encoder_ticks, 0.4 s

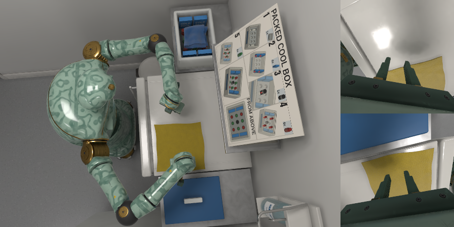R joints 146 55 -119 104 -104 108 -83, 525 -305 90, 0 0 -100, -100 -4 0, 35. L joints 120 6 -82 89 -121 124 100, 491 -30 92, -1 2 -100, 86 -52 -2, 36. Torso joints 156. Base. Camera 470 -306 1277, 1 21 -98, 100 -5 0
3715,2677,698,3236,869,3275,1102,35,3416,2116,1110,3060,669,3463,3188,36,156,0,0,2048

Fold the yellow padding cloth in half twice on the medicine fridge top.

3714,2677,698,3236,870,3274,1102,35,3386,2007,1110,2930,624,3455,3361,36,156,0,0,2048
